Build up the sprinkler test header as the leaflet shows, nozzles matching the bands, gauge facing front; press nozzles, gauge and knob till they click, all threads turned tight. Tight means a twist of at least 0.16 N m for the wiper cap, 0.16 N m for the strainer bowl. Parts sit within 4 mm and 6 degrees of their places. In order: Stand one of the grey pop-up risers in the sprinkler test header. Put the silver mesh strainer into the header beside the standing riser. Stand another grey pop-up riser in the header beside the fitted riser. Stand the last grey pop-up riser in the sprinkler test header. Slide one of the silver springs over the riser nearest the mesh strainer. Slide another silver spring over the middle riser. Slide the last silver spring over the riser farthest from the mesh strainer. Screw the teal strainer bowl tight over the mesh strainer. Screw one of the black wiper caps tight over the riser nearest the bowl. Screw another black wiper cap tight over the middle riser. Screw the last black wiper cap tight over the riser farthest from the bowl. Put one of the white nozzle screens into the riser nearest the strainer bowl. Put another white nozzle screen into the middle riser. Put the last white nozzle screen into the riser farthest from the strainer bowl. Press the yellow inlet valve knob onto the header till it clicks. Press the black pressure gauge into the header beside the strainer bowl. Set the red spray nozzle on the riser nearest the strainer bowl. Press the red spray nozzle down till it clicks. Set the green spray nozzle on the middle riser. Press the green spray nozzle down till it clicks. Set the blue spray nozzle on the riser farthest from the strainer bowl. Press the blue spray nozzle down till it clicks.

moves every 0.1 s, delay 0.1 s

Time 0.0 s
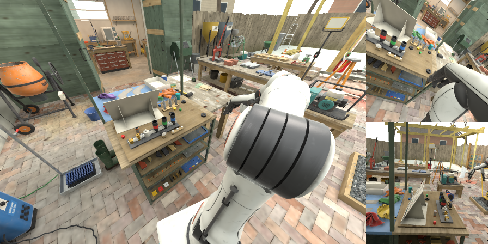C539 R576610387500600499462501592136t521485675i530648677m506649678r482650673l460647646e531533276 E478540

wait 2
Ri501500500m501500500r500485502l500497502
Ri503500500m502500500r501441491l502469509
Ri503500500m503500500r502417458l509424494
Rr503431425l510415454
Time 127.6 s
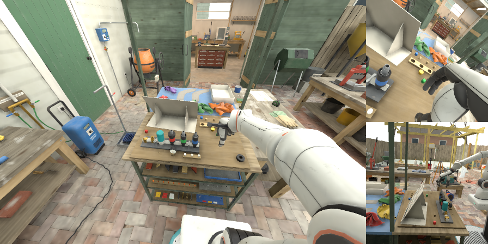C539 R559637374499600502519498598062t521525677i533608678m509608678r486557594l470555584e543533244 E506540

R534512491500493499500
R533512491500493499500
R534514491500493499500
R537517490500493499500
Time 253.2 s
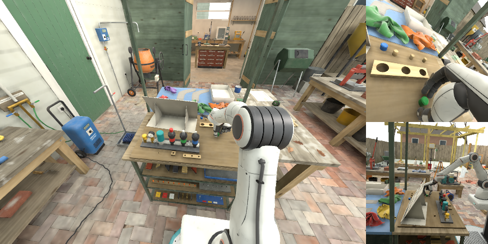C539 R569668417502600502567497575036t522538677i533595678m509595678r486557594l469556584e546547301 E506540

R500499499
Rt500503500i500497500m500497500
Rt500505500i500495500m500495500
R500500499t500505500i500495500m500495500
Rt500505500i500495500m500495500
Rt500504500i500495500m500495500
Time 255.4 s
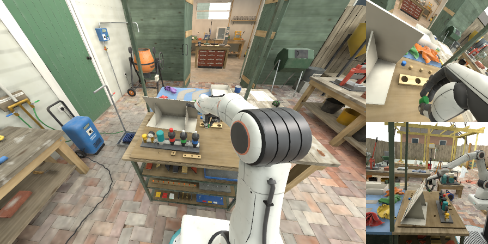C539 R544643414503600502558496581013t522550676i534584678m508584677r486558582l470559574e539540287 E506540

R456473481500493501500r499502499
R456474478499493501500
R457476476499494501500
R458478474499494501500i498491497r500502499
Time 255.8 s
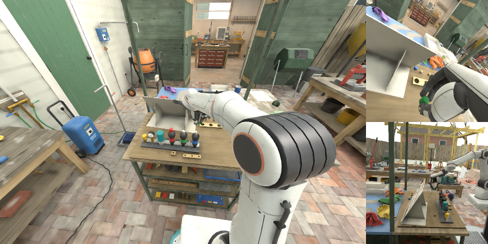C539 R524631407503600503550496587013t522550676i534584678m508584677r486559580l469559572e537536278 E506540

R461482472499495501500
R466487472499496501500
R473494476499497501500
R482501481499498501500
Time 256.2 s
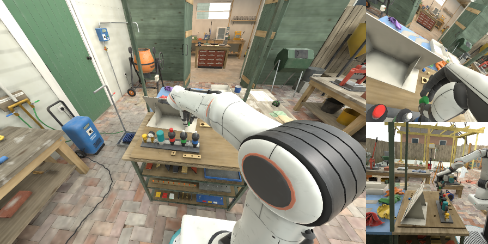C539 R507624395502600504543496590013t522550676i534584678m508584677r486561580l469559572e537534269 E506540

R491507488
R497508495
R500505499
hold
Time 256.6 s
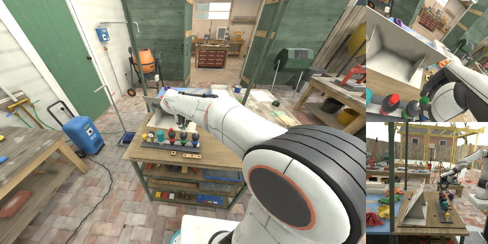C539 R502625390502600503542496591013t522550676i534584678m508584677r486561580l469559572e537534267 E506540

hold
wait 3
R502499499
hold
hold
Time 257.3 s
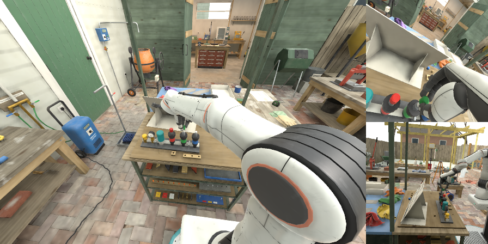C539 R502626390502600503542497591013t522550676i534584678m508584677r486561580l469559572e537534267 E506540

hold
R501501499
R501503499
R501504498501500500500
R501504498
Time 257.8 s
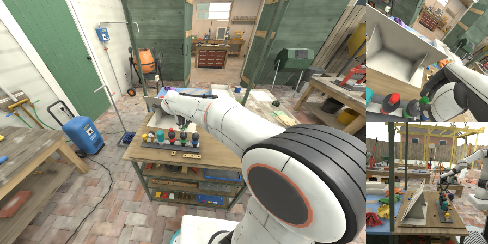C539 R502627390501600503542497591013t522550676i534584678m508584677r486561580l469559572e537534267 E506540

R501504498
R501505499
R501505499
R501504499
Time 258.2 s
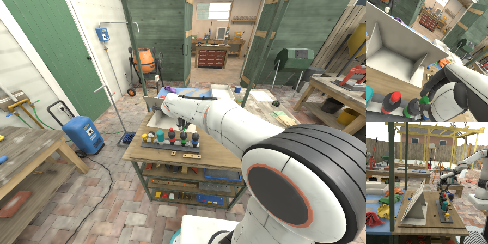C539 R502629390502600503542496591013t522550676i534584678m508584677r486561580l469559572e537534267 E506540

R501503499
R501504499
R501503499t500515495i498491497m500493497
hold
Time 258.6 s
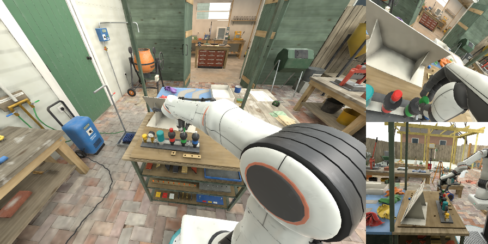C539 R502631390502600503542496591013t522550676i534584678m508584677r486561580l469559572e537534268 E506540

hold
Rt501518494i498489496m500491496
R501501500t502528490i497485495m500487495
R501504500t503529489i497484494m500486494
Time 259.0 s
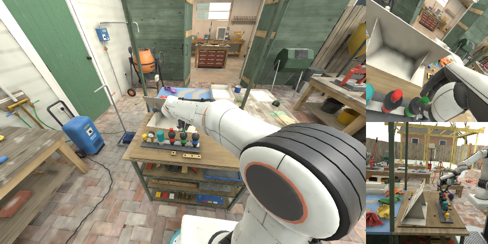C539 R502631390502600503542496591013t521550676i534583677m509584677r486561580l469559572e536534268 E506540

R501505499
R501505498
R501507498
R501509498500500500500
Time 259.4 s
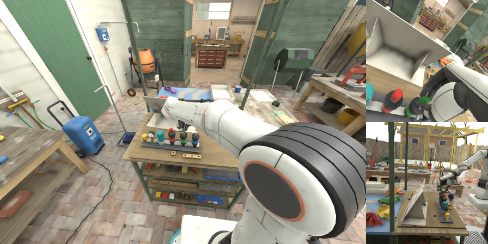C539 R502633390501600504542496591011t521550676i534583677m509584677r486561580l469559572e536534268 E506540

R501510498
R502512497
Rt504529489i497486495
R500499500500500500500
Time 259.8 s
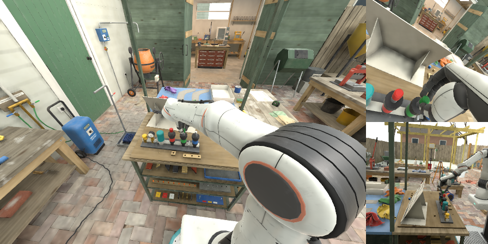C539 R502633390501600505541495591011t521551675i534583677m509583677r486561580l469559572e536534268 E506540

hold
hold
R501500499
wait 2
R501499499499500500500t502519494i498491497m499491496
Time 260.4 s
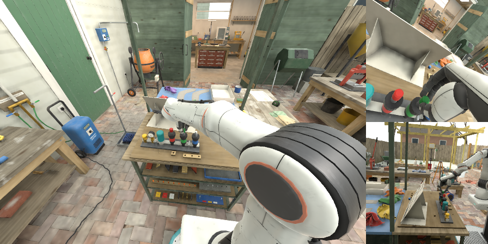C539 R502633390502600505541495591011t521551676i534583677m509584677r486561580l469559572e536534268 E506540

Rt500505499i500498499m500498499
Rt500499500i500501500m500501500
Rt500499500i500501500m500501500
Rt500499500i500502500m500502500
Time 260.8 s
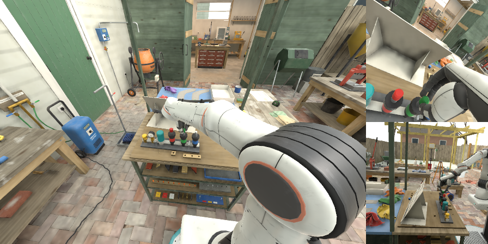C539 R502633390502600504541496591014t521549676i534584678m509585678r486561580l469559572e536534268 E506540

Rt500498500i500502500m500502500
Rt500493500i500507500m500507500r500499502l500499502
R501498499t500490500i499510500m500510500r500500505l501496504
R501491499i500507500m500507500r500498505l500499506
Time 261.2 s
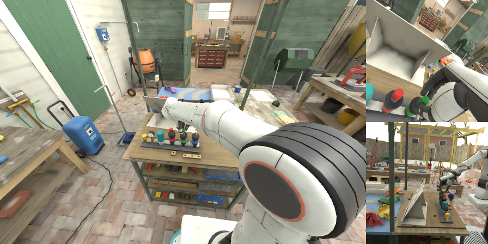C539 R502633390502600504541496591025t521544676i534590678m509590678r486560581l469559573e536534268 E506540

R501484499r500497509l500499504
R503483502l500501505
R505487505499500500500r500499507l501498506
R509493513497500501500r500500503l501498504
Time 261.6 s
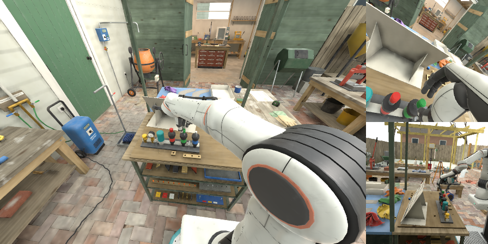C539 R502627391502600504541496591036t521538676i534595678m509595678r486557590l469557580e537534267 E506540

R512498518496500501500r500500502l501499503
R511501515497500501500
R508500509r500500501
R505499504500500500500
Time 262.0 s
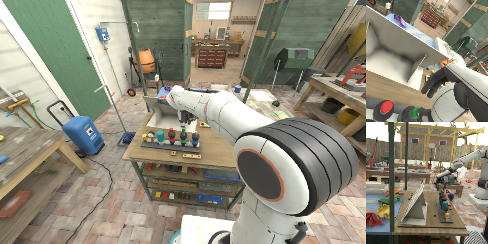C539 R506627397500600499541501591036t521538676i534595678m509595678r486557593l470555584e536535272 E506540

hold
hold
hold
hold
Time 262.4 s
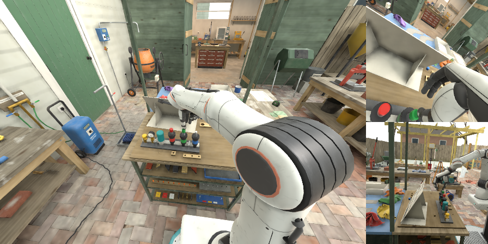C539 R507627397501600499541501591036t521538676i534595678m509595678r486557594l470556584e536535273 E506540

hold
R501500499
R501501500501500500500
R501502500
R500504499
R501505499
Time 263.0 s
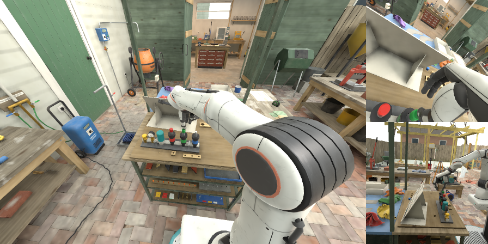C539 R507627398501600499541500591036t521538676i534595678m509595678r486557594l470556584e536535273 E506540

R501507498t501500501
R501509498t501499501
R502511498
R502513498
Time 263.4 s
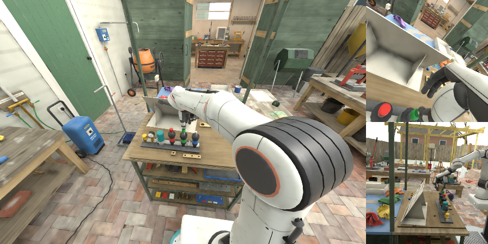C539 R506628398500600499541501591033t521540676i534595678m509595678r486557594l470556584e536535274 E506540

R502514498t500495501
R502516497t500494502
R502517497t499492502
R502520497t499492503
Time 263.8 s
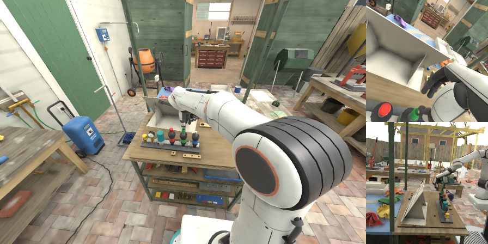C539 R506628398499600499541501591032t522542675i534595678m509595678r486557594l470556584e536535274 E506540

R502521497t499490503
R500500501500500500500t499490503
R501500500500501499500
hold
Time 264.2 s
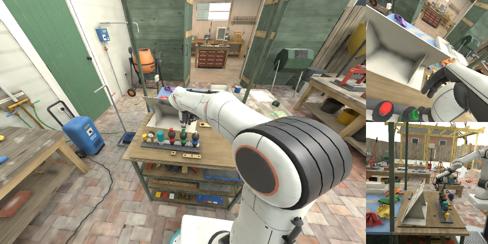C539 R506629398498600498541503591037t521537677i534595678m509595678r486557594l470556584e536535274 E506540

Rt500502499
Rt500503498
Rt500504498
hold
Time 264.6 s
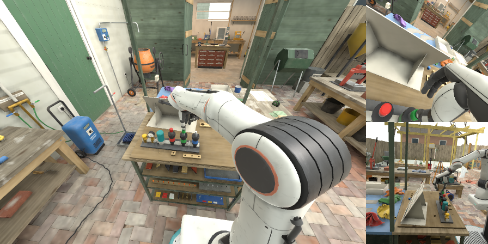C539 R506628398499600498542502591039t521535677i534595678m509595678r486557594l470556584e536535274 E506540

Rt500502499i500501500
R502501499501500499500t500502500
R502500499t501509499i499496500m499496499r500500498l500500499
R501499499t502519496i498491498m499491497r500500496l501500496
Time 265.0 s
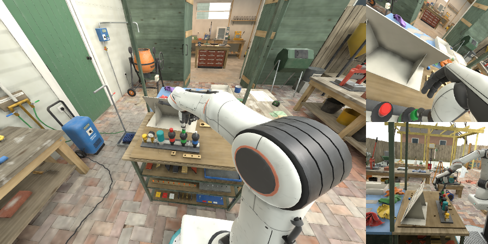C539 R507629398500600499542501591037t521537676i534596678m509595678r486557594l470556584e536535274 E506540

R501498499t503530491i498485496m499486495r500500496
Rt499494502i501503501m500503502r500500502l500500502
Rm501508503l500500503
hold
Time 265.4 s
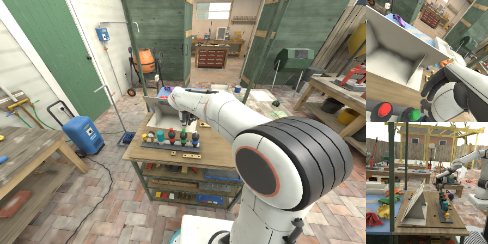C539 R507628398500600499542501591016t523551674i533589677m508589676r486557592l470555583e536535273 E506540

Rl500500501
Rt500498500
R501497499
R501491499e500492500
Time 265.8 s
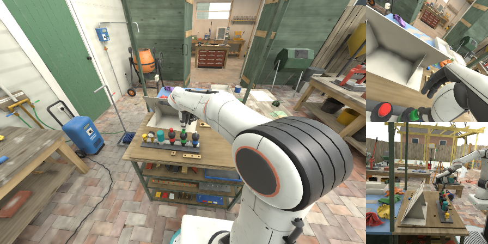C539 R507628398500600499542501591033t521539677i534594678m509594678r486557594l470555584e536535273 E506540

R501483499e500483500
R501477499e500478500
R501474499e500478499
R501474499e500478499
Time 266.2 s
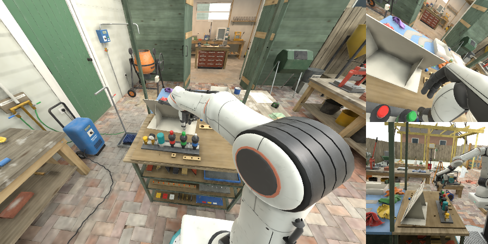C539 R507628398500600499542501591034t521539677i534594678m509594678r486557594l470555584e536536273 E506540

R501475499e500478499
R501479499e500479500
R501479499e500479500
R501479499e500480500
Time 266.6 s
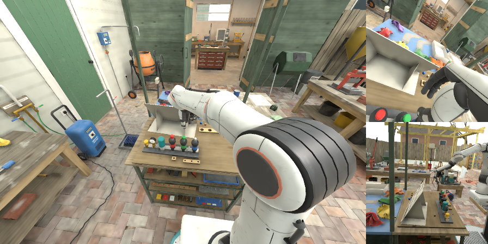C539 R507627398500600499542501591034t521539677i534594678m509594678r486557594l470555584e536536273 E506540

R501479499e500480500
R501480499e500480500
R501484499e499480501
R501492499e499487502
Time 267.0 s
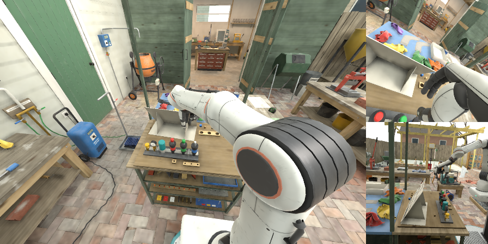C539 R507627398500600500542500591034t521539677i534594678m509594678r486557594l470555584e536536273 E506540

hold
hold
hold
hold
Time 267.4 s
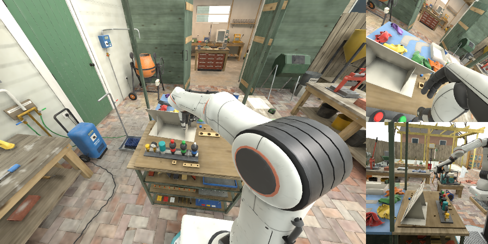C539 R507629398500600499542501591034t521539677i534594678m509594678r486557594l470555584e536535273 E506540

R509502500500499500500t500499500i500501500m500501500
R518506503501498500500
R530512507501497501500
R538516511501496502500
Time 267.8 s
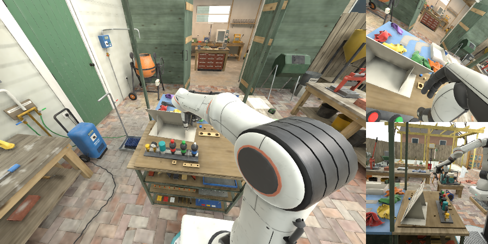C539 R512631399500600500540500592035t521538677i534595678m509595678r486557594l470555584e537535273 E506540

R542521516501494503500
R543523520501493503500
R542525523501492502500
R538524526502492502500
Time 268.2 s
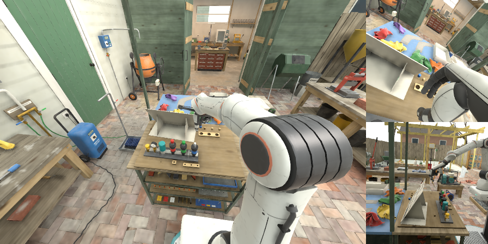C539 R529641407496600499530502595035t521538677i534595678m509595678r486557594l470555584e540536278 E506540

R534525529503491503500
R532526532503491503500
R528527535502491503500
R524528537502491503500
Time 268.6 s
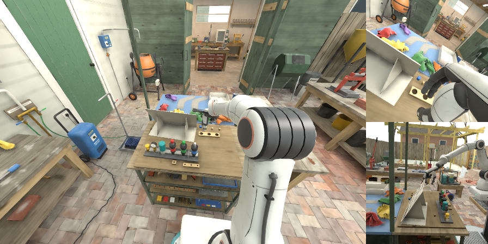C539 R543653420492600499517502599035t521538677i534595678m509595678r486557594l470555584e544541291 E506540

R519528539503491504500
R515528541503490504500
R509527543503491503500
R504527544503491503500
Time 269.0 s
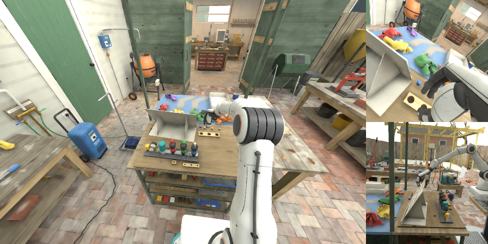C539 R550665437487599499502502600035t521538677i534595678m509595678r486557594l470555584e551554310 E506540

R499526544503492504500
R496526544504493504500
R492524540503494503500
R490520536503495502500
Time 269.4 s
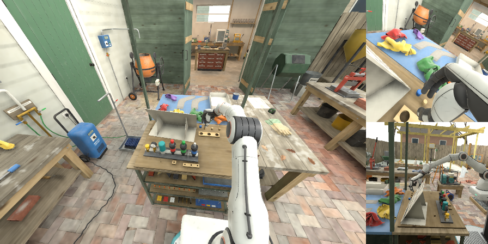C539 R549677456482598498490500599035t521538677i534595678m509595678r486557594l470555584e555574327 E506540

R489518532503496502500
R489516526502497502500
R491512518502498501500
R494508511
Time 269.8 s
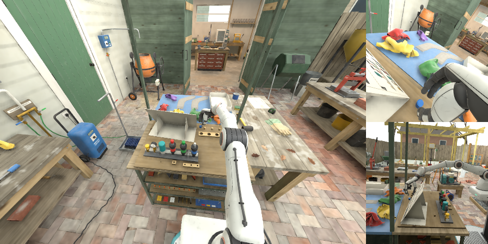C539 R545685469480598498483499599035t521538677i534595678m509595678r486557594l470555584e555597337 E506540

R497504505
hold
hold
hold
